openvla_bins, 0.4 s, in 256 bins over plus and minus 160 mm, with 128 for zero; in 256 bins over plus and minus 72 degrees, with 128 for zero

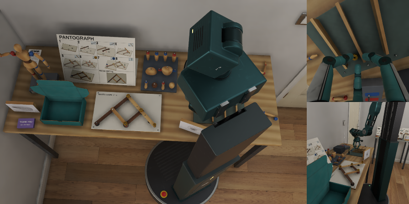R 416 -16 1623, 0 40 92, -55 -77 34, 27, tips 0 -22 152, 19 11 153, -19 11 153. Base. Camera 2328, 0 -40 -92

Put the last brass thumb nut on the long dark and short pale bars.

127 131 134 128 128 128 47 128 128 128 128 128 128 128 128 128 128 128 128
